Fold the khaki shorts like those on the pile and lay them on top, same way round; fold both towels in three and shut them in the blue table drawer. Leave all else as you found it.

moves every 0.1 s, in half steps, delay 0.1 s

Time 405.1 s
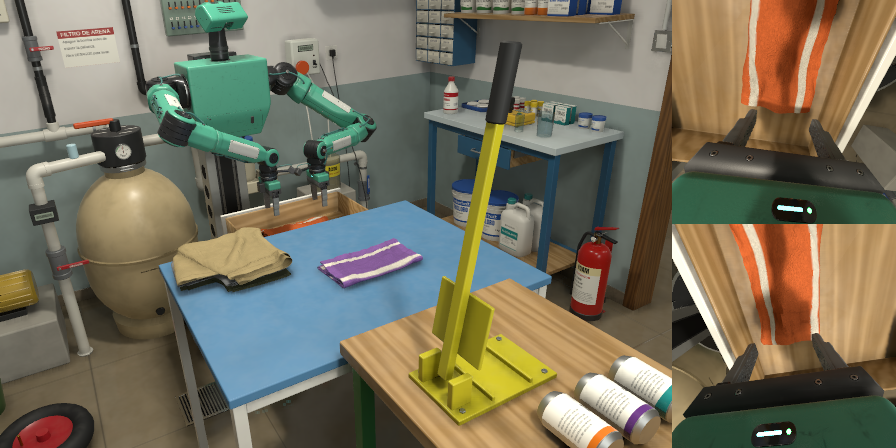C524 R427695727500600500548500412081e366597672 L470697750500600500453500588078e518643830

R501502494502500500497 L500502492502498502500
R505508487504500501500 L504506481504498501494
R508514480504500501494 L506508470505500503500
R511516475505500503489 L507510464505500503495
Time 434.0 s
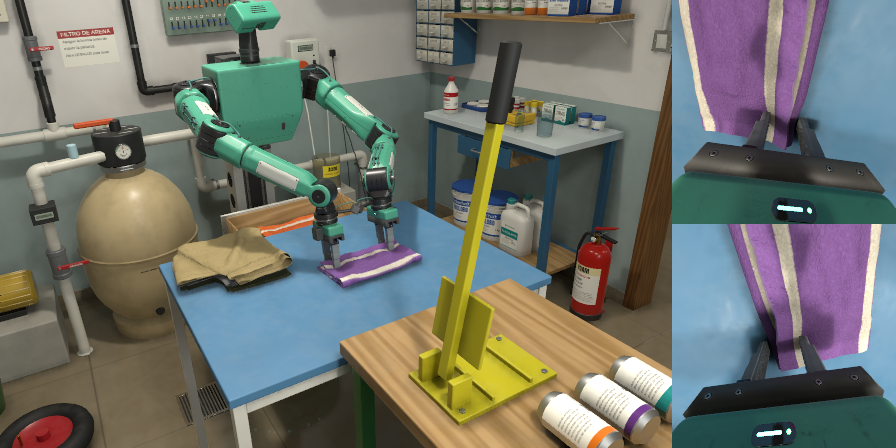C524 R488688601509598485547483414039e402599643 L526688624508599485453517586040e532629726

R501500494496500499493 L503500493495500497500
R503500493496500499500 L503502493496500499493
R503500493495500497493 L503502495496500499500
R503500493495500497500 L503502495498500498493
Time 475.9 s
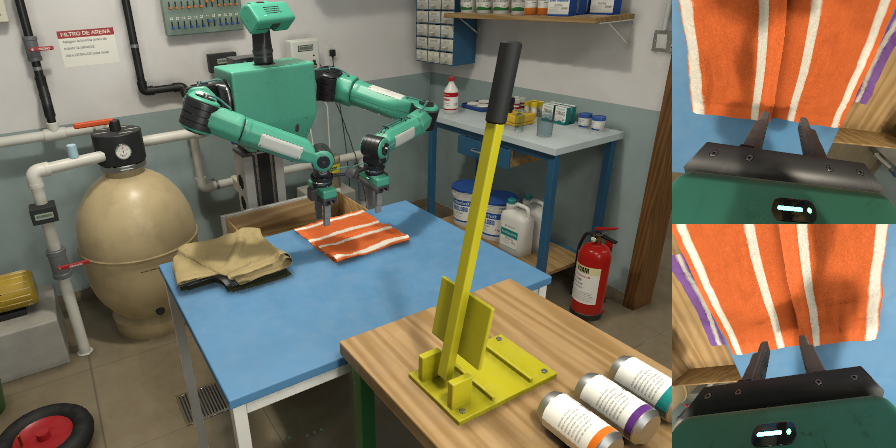C524 R478672647496600506548507413044e397577627 L518672668496600507452493587044e572613743

R461514567495500497500 L461514567493500497500
R462516565493500497500 L462516565493500497500
R468514553493500497500e504496501 L468514553495500497500
R475510540e509498502 L476512542
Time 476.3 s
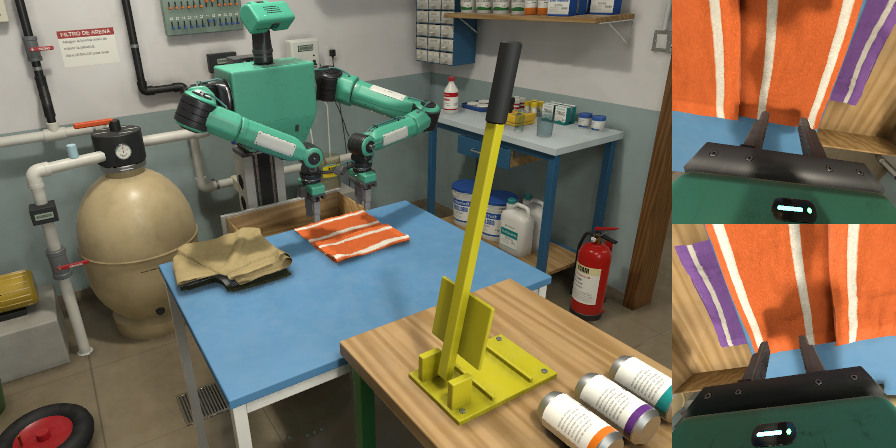C524 R469676662499600501548501412044e395575627 L509676684499600501452499588044e574616751

R486506523 L486506523500500498500
R494502509500500500500 L493502507
hold
hold
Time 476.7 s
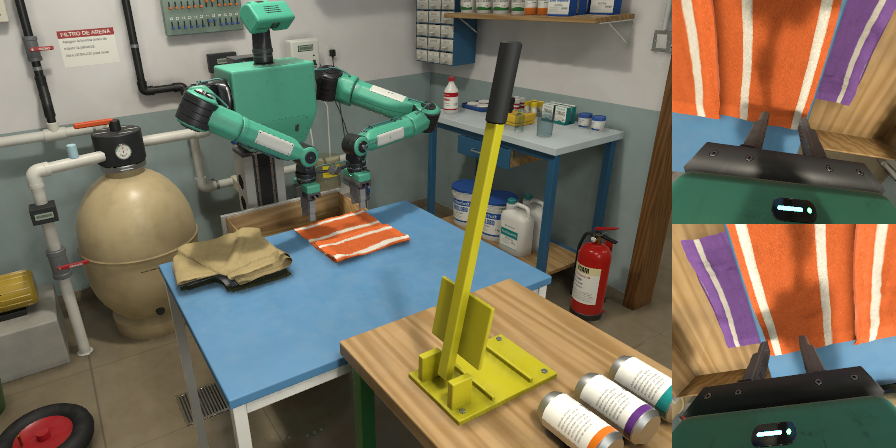C524 R467677666500600500548500412044e396575627 L507677688501600500452500588044e574617752

R495508503 L497506505
R489516504 L493516507
R485526505 L490526510
R485532505 L488532511
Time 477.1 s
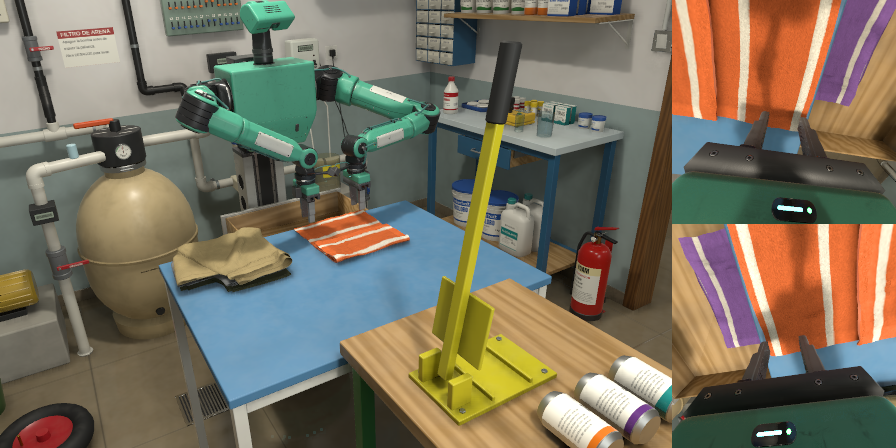C524 R465680666500600500548500412044e396577627 L506680689500600500452500588044e574619752

R489538504 L491536508
R493536504 L495536505
R496526503 L496526503
R498514502 L498514502
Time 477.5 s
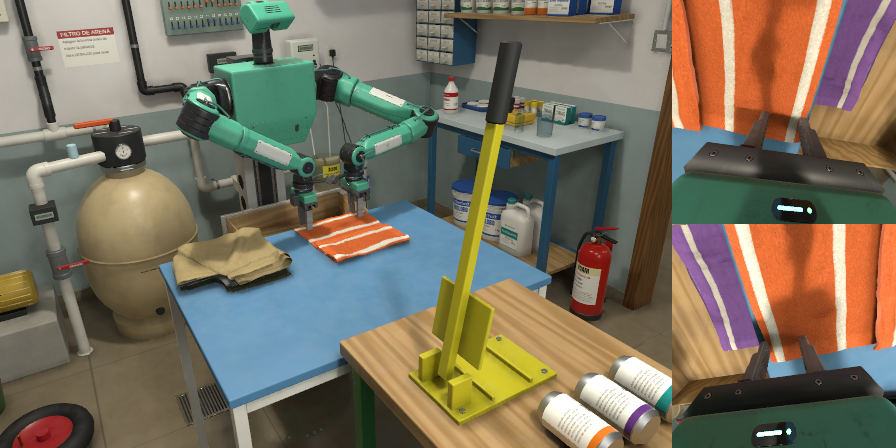C524 R463687667500600500548500412044e396581627 L505687690500600500452500587044e573622753

R498508502 L498508502
R498506502 L498506502
R498504500 L498506502
hold
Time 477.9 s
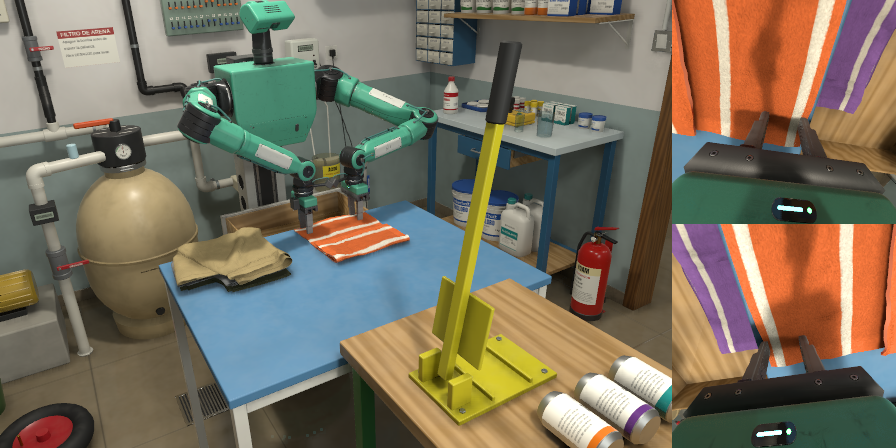C524 R464689667500600500548500412044e397583627 L505689690500600500452500588044e573623753

hold
R498502500500500500492 L498504502500500500492
hold
hold
hold
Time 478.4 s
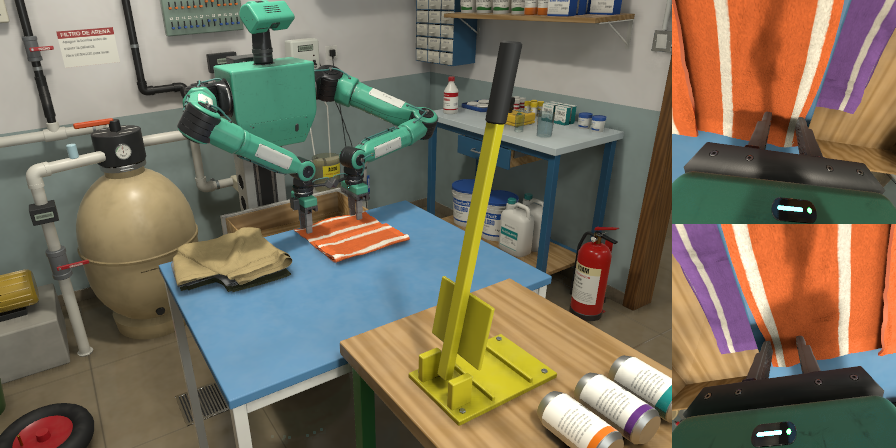C524 R464689667500600500548500412036e397583627 L505689690500600500452500588036e573623753

R496502503500500500494 L500506502500500500494
hold
hold
R498504500
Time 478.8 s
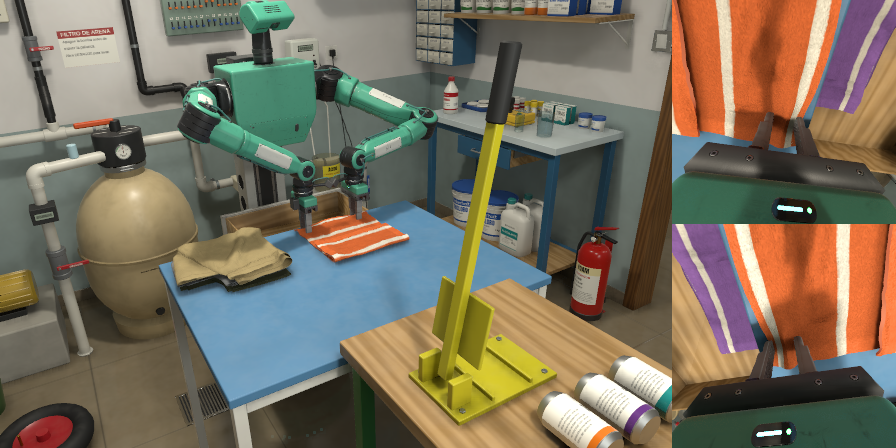C524 R463689667500600500548500412030e397583627 L505689690500600500452500588030e573623753

R498502500500500500493 L500504502500500500493
hold
hold
hold
R498502500500500500494 L500506502500500500493
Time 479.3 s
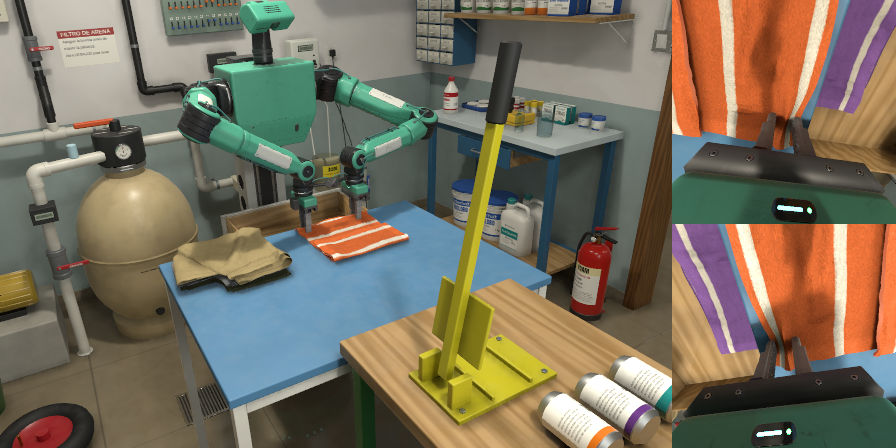C524 R463689667500600500548500412023e397583627 L505689690500600500452500588024e573623753

hold
hold
hold
R498502500500500500493 L500504502500500498493
hold
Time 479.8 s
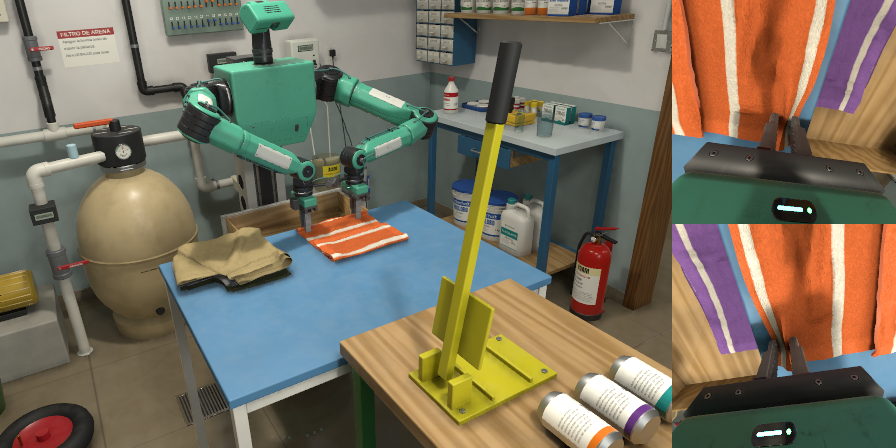C524 R463689667500600500548500412011e397583627 L505689690500600500452500588011e573623753

hold
hold
R498504500500500500496 L498506502500500500497
L498506502502500500504
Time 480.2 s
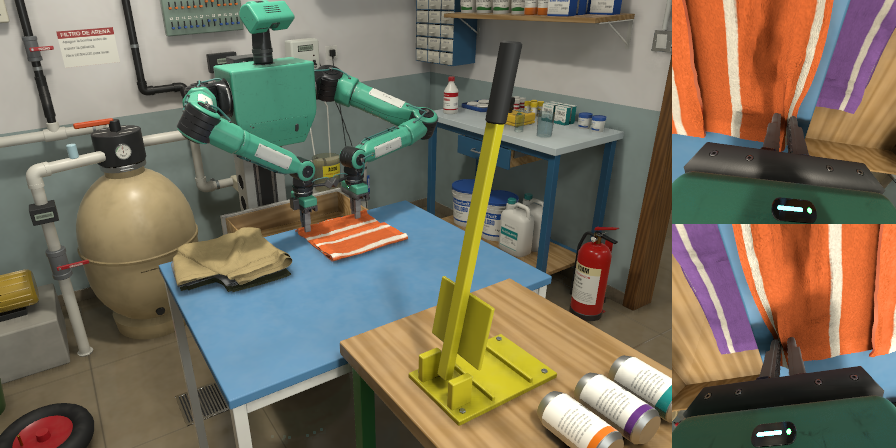C524 R464689667500600500548500412007e396583627 L505689690500600499452501588007e573623753

L500504502502500500508
hold
R498502502500500502497 L500506500500500500492
hold
